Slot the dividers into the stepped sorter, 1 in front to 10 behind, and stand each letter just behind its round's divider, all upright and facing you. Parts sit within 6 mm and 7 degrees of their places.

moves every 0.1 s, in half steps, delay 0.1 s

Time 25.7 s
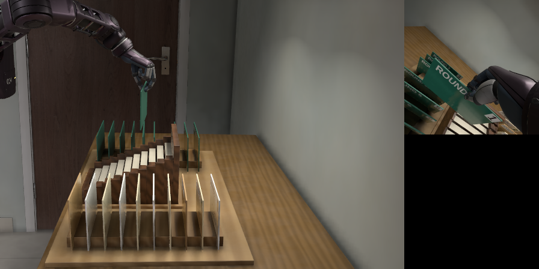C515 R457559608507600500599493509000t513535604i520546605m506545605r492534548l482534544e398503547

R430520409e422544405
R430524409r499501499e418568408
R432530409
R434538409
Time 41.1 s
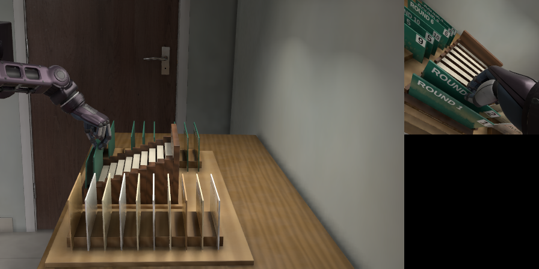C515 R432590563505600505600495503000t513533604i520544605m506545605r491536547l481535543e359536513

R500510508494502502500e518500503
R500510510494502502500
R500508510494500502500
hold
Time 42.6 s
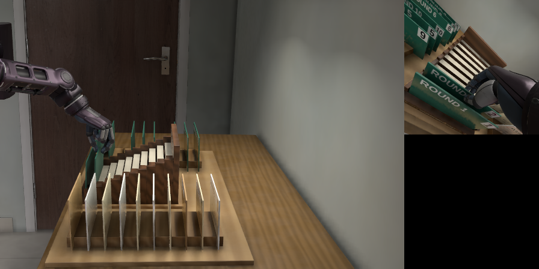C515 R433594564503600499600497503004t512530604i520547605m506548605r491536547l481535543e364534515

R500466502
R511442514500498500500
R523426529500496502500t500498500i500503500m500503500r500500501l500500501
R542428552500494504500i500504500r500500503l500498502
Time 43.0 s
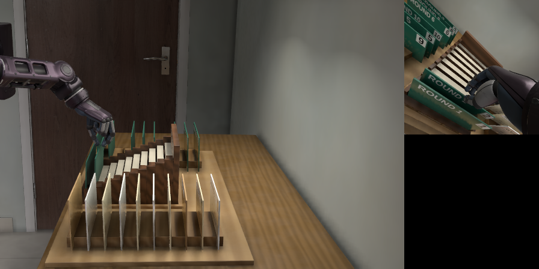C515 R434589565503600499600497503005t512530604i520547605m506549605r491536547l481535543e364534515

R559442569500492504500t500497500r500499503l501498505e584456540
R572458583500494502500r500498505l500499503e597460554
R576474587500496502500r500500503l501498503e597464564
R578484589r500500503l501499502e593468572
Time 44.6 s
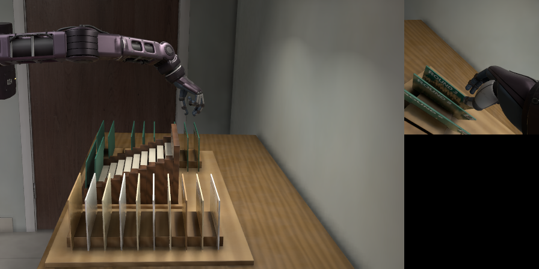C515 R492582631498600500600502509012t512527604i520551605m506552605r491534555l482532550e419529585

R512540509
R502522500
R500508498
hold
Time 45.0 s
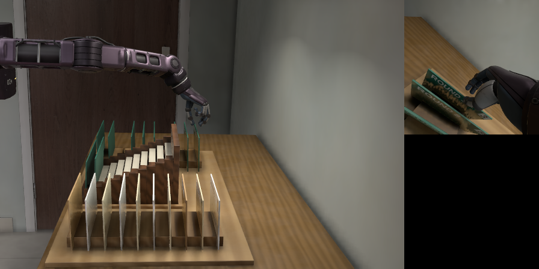C515 R496590635500600500600500509012t512527604i520551605m506552605r491534555l482532550e419536593

hold
R498508500
R498516500
R498528500
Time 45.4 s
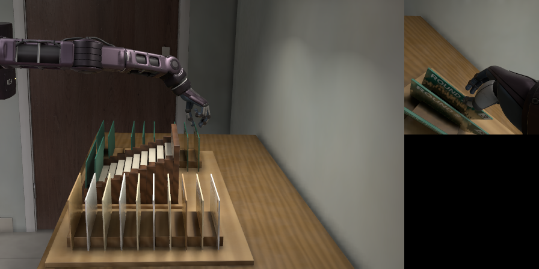C515 R496591635500600500600500509012t512527604i520551605m506552605r491534555l482532550e419536593

R498532500t500503501i500496501m499495500
R498528502
R498514502t500504500i500495500m500494500
R498504502t500506500i500493500m500494500
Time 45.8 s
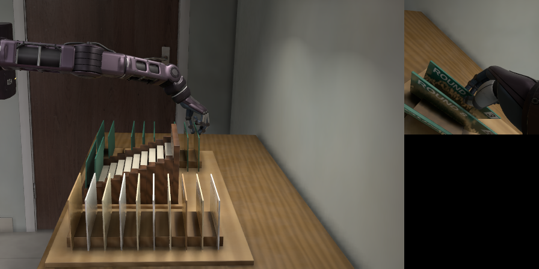C515 R496597635500600500600500509009t512528605i520550606m505549606r491534555l482532550e419540593

Rt500506500m500495500
Rt500504500m500498500
Rt501505498i499497499m500497498
Rt501510496i498496498m500495497r500500498l501501498
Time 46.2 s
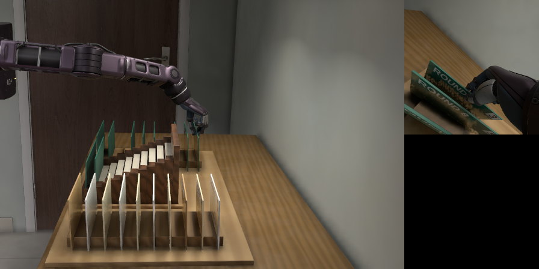C515 R497598635500600500600500509000t512531605i521544606m505544606r491534555l482532550e419540594

Rt502514494i498494497m499494496
R496488502r500500497
R496472500t502514495i498493498m499493497l500500498
R498446498r500500498
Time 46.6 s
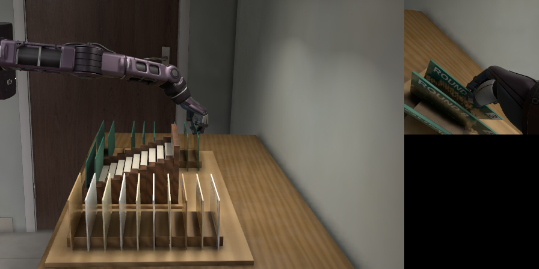C515 R496597635500600499600500509000t512533604i520544605m505544605r491534553l482533548e419540594

R500424492t501513495i498492497r500500498l500500498
R499406476
R498398460i498493497r500500498l501501498
R494396448
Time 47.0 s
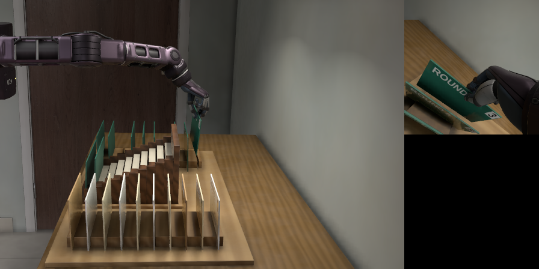C515 R497581631500600499600500509000t512533604i520543606m505544606r492534551l482533546e419532589

R487400441t502514495i498494498m499492496r500501498l500501498
R475408433
R465418426
R446436422m500493496r500501499l500501499
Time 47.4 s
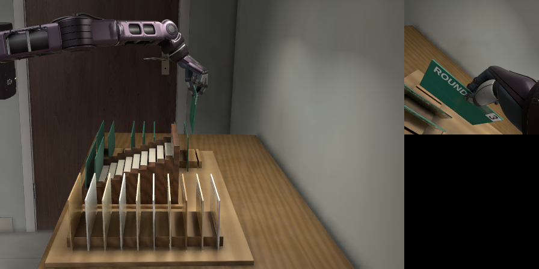C515 R494561618501600500600499509000t512533604i520544606m505543606r492535549l482534544e417520577

R432454419
R420476419
R414492422
R411506426e435498401
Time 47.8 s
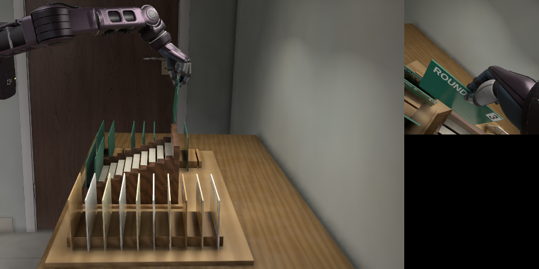C515 R480553601501600500600499509000t512533604i520544606m505543606r492535548l482535543e408514555

R409516430
R409524430
R409530430
R411536432500500500500
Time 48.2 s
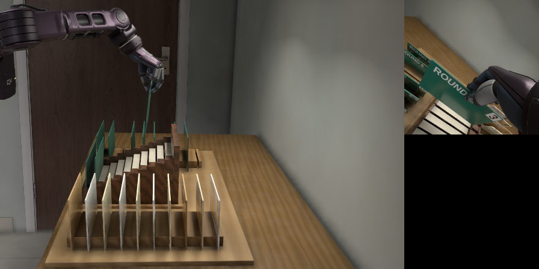C515 R462557586501600500600499509000t512533604i520544606m505543606r492535548l482535543e394516536

R413540434500500498500
R417550434500500496500
R425558439500500496500
R442566453500500496500
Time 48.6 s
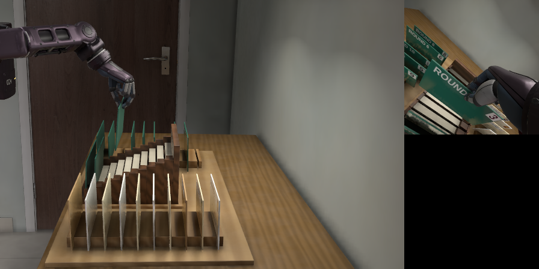C515 R444566571504600500600496509000t512533604i520544606m505543606r492535548l482535543e376525520

R459566468
R479554485
R492536496
R498518502
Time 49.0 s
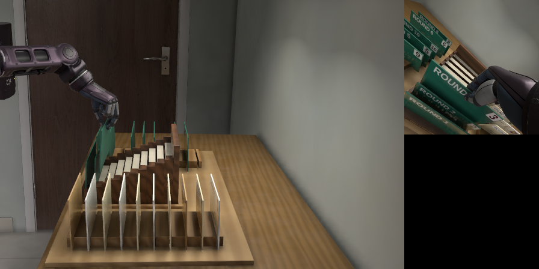C515 R437577565506600500599494509000t512533604i520544606m505543606r492535548l482535543e364533515

hold
hold
Rt501513495r500501499
hold
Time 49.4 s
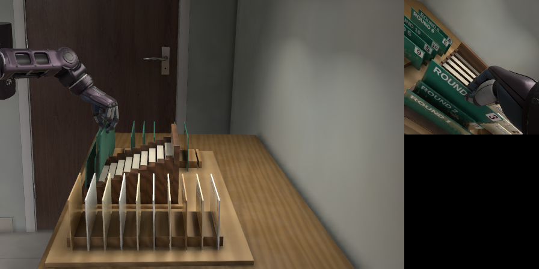C515 R437579565505600500599495509000t512533604i520544606m505543606r492535548l482535543e364534515

hold
hold
R502500502
hold
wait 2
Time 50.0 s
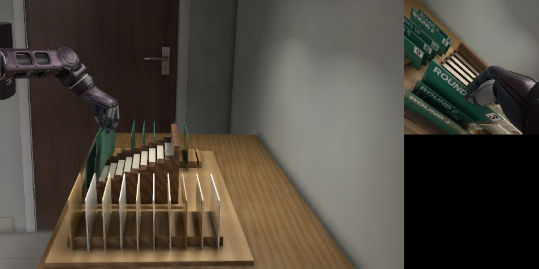C515 R437580565505600500599495509000t512533604i520544606m505543606r492536547l482535543e364534515

R500498502502500498500
R496496496510500496500
R494496490518500493500
R492498490518500491500
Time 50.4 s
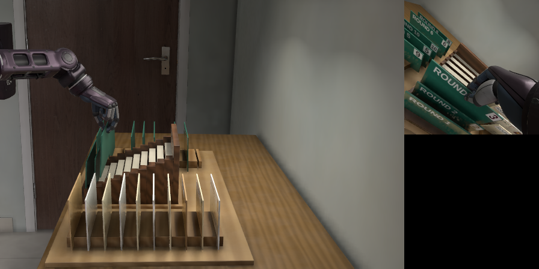C515 R437579565507600504599493509000t512533604i520544606m505543606r492536547l482535543e363534514

R496504494512500495500
R498508498506500500500
R502510498504496502500
R506506498502488500500
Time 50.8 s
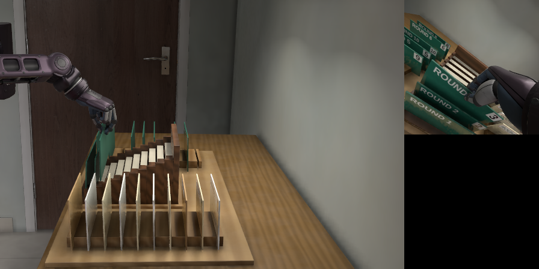C515 R437580563510599512599489508000t512533604i520544606m505543606r492536547l482535543e357536513

R508502498502482500500
R508504498500486500500
R504508498
R500510500
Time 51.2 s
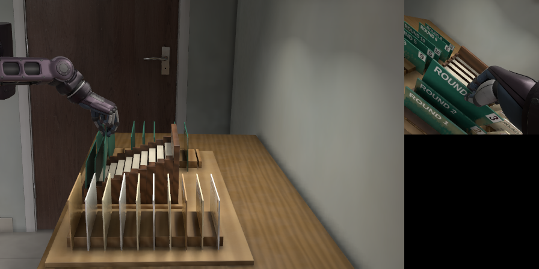C515 R438581563508599514598489518000t512533604i520544606m505543606r492536547l482535543e357537513

R500510498
R500510498
R500512498500502500500
R500512500500508498500
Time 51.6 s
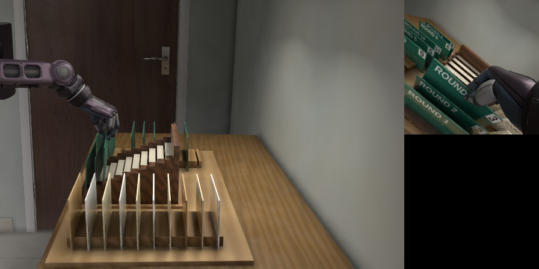C515 R438584562508599514598489518000t513533604i520544606m505543606r492536547l482535543e357537513

R500512502500512498500t500513495
R500512502498512500500
R500510506496508500500
R500510508494502500500
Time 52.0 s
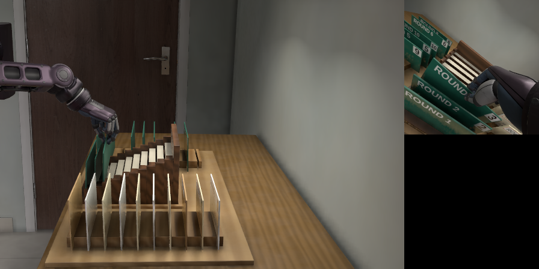C515 R438586562510599513599489511000t512533604i520544606m506543606r492536547l482535543e357537513

R498510510494500500500
R498510510
R498508508496500498500
R500508508494500500500
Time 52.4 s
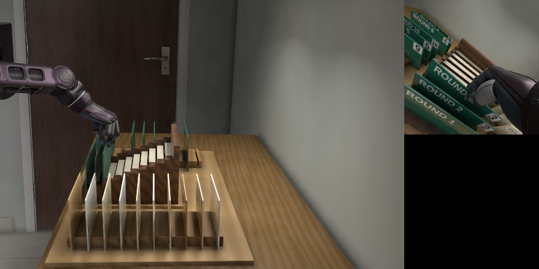C515 R438588563510599510599489510000t512533604i520544606m506543606r492536547l482535543e360537513

R500510508492500502500
R500510510492500502500
R500510510494500502500
R500508508494500502500
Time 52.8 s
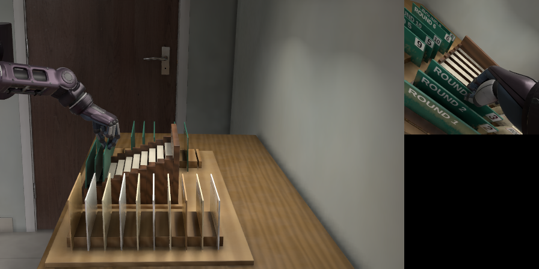C515 R438590564509599505599491511000t512533604i520544606m506543606r492536547l482535543e362537514

R498506506
hold
hold
hold
hold
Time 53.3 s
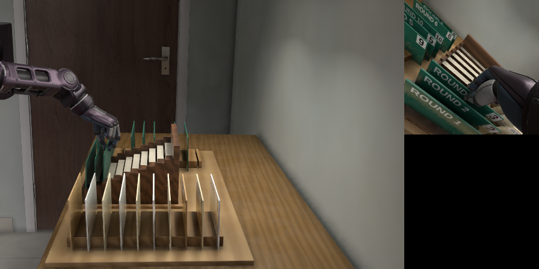C515 R438592565508600502599492511000t512533604i520544606m506543606r492536547l482535543e364536515

R502500502t500508497i499496498m499495497
R504498502t500502500i500499500m500499500
Rt500499500i500502500m500502500
R502498502t500497500i500504500m500504500
R502500502t500496500i499505500m500505500
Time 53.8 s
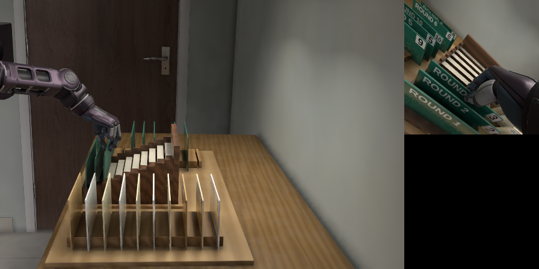C515 R439592565508600503599492511001t512531605i520545606m505544606r492536547l482535543e365536515

R502498502t500497499i500505500m500504500
R500482502i500506500
R498462506t500500499i501509501m500502500r500500501l500500501
R495440520t500502500i501506499
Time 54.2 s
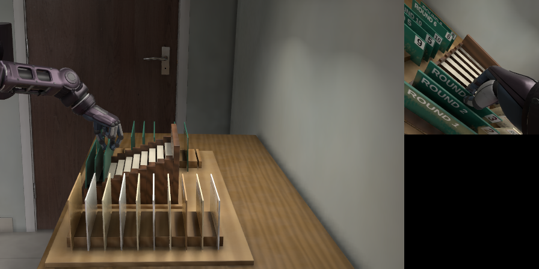C515 R439590565508600503599492511007t512527604i519545606m505549606r492536547l482535543e365536515

R490430539t500499501i501507500m500503500r500498505l500498504e512476505
R481436567i501505499r500499503l500499503e533466515
R476450591498500502500t501499500i500502499r500498505l501498505
R473468605498502504500r500499504
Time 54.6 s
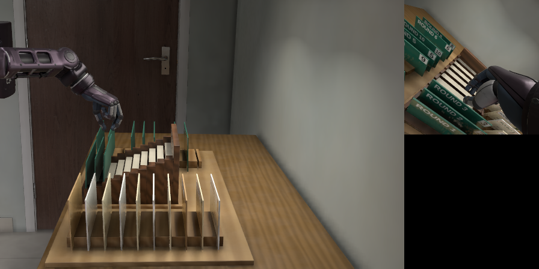C515 R437578572508600503599492511012t512527605i520552606m505552606r492535551l482534546e368531516

R471482609498502508500i500499499r500499504
R471496611498502508500r500500502l500500502e595450566
R471504611498500508500l500500501e594434586
R469512610498500506500e587422604
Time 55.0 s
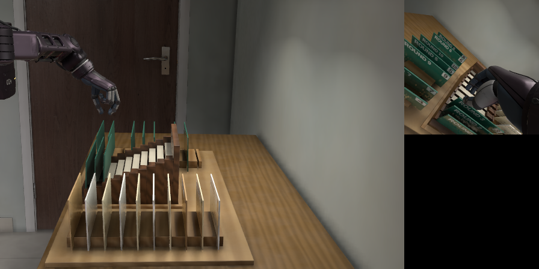C515 R431573594504600501599496510012t513527604i520552605m505552606r492534555l482533549e386522527

R467520606498502506500e577420619
R467532604e570434633
R468542596e562460633
R473552575e549484618
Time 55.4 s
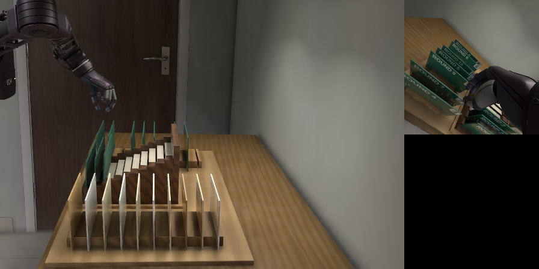C515 R424578616500600499600500509012t513527604i520552605m505552606r492534555l482533550e403507551

R480558553e538508590
R489548527
R494532510
R496514502
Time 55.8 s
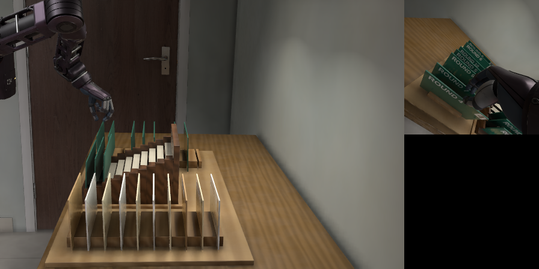C515 R421588627500600499600500509012t513527604i520552605m505552606r492534555l482533550e411507571

R498504502
hold
hold
hold
R498508502
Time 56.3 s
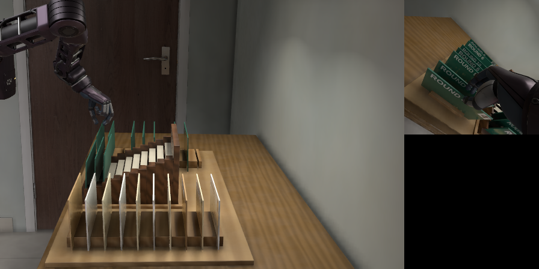C515 R420591628500600500600500509012t513527604i520552605m505552606r492534555l482533550e412509571

R498516502
R498528502
R498534502t500504500i500495500m500494499
R498528502
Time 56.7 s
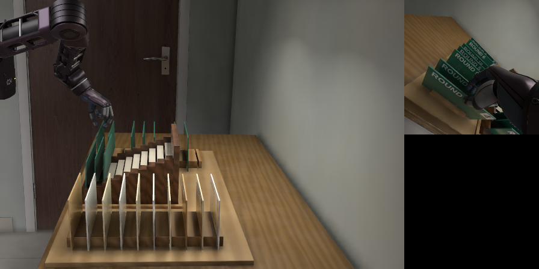C515 R420593628500600500600500509012t513527604i520552605m505552606r492534555l482533550e413512572

R498516502t500504500i500495500
Rt500504500i500495500m500495500
Rt500504500i500495500
R498500502t500504500i500495500m500496500
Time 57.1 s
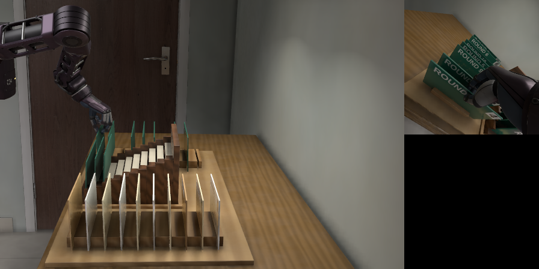C515 R420598627500600500600500509003t513531604i520547605m505546605r492534555l482533550e415515573

Rt500504498i499498499m500499499
Rt501509496i499497498m499498498r500500498l500500498
R498498502t501513495i498495497m499496497
R498490502i499497497r500500497l501500498
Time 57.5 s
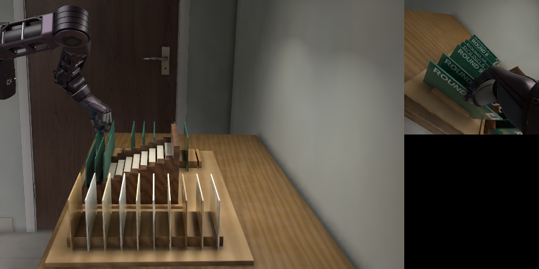C515 R420598627500600500600500509000t513532604i520543606m505544605r492534555l482533550e415515573

R498476502t501515495i499495497m500494498l501501498
R498452500i499494497r500500498
R500430498t501513495r500500498l500500498
R506410490e458424466
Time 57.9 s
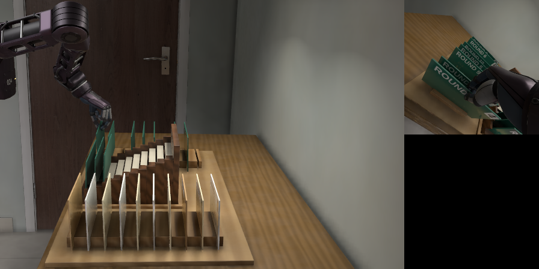C515 R420593627500600500600500509000t513533604i520544605m505545605r492534552l483534547e413511571

R509398480i498493497m499493496r500500498l500500498e444420450
R516396465e433432431
R522404453t501512496r500500498l500501498e430454421
R533418438500500498500e430476413
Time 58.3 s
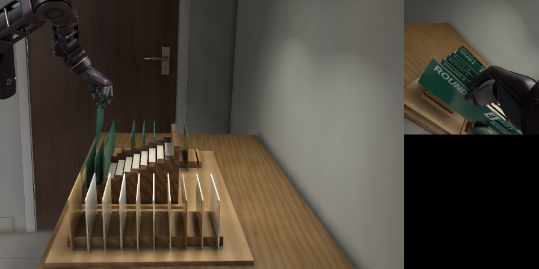C515 R422574623500600500600500509000t513533604i520544605m505544605r492534550l482533545e402497561

R541432428500500496500
R546452418500500494500r499501499l500501499
R548468410500498492500
R548488404498498492500e454564414
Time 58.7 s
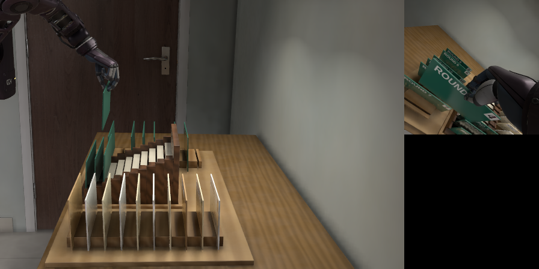C515 R429560611502600501600498509000t513533604i520544605m505544605r492534548l482534544e389495543

R544502402498500494500e458580420
R536516400t502513495r500501499e457584430
R528528401500500498500e451584438
R518540403e448584446
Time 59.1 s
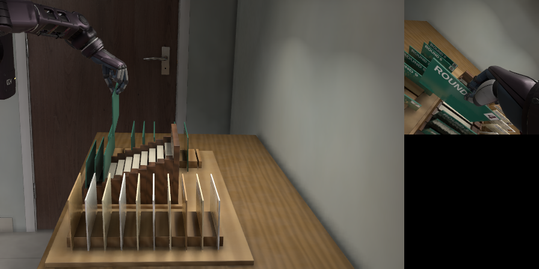C515 R439558590506600501599494510000t513533604i520544605m505544605r491535548l482535543e380510526

R510552409e448578456
R503560430e457562470
R500562454
R499550478
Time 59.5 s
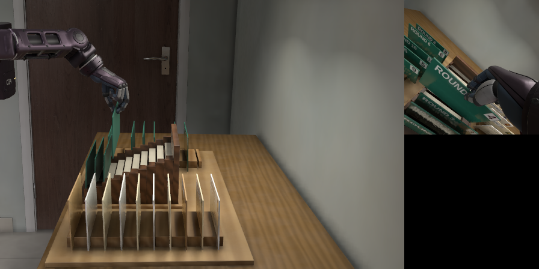C515 R443569569507600501599493510000t513533604i520544605m505544605r491535547l482535543e370526517

R498532494
R498514502
hold
hold
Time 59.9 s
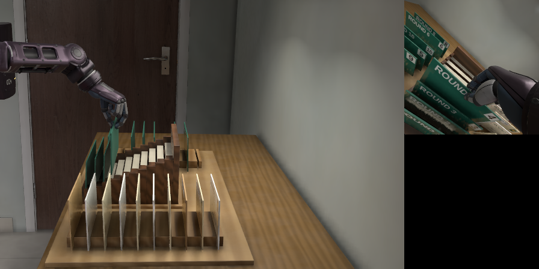C515 R443577566507600501599493510000t513533604i520544605m505544605r491535547l482535543e368529516

hold
R498498500
R496498496504500500500
R494498494508500500500
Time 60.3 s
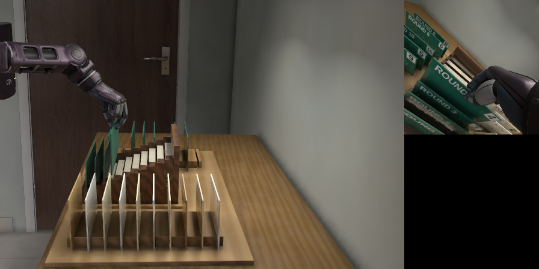C515 R443577566507600501599493510000t513533604i520544605m505544605r491535547l482535543e368529516

R496502494
R498508496504500500500
R500510498504498502500
R506506498502490500500
